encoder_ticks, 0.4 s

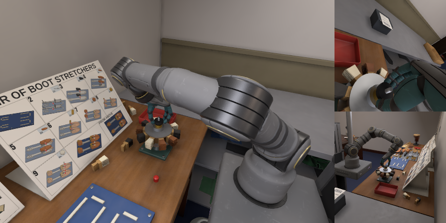R joints 121 -52 99 94 18 93 111, 414 -41 129, 0 0 -100, -73 -69 0, 29, tips 12 17 104, 20 59 106, 6 58 106. Torso joints 472. Base. Camera 209 430 486, 30 -80 -53, -92 -38 6
3424,1451,3178,3115,2249,3105,3308,29,12,17,104,20,59,106,6,58,106,472,0,0,2048

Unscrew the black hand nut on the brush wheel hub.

3363,1488,3169,3172,2204,3017,3231,11,15,35,100,19,51,103,5,50,103,472,0,0,2048
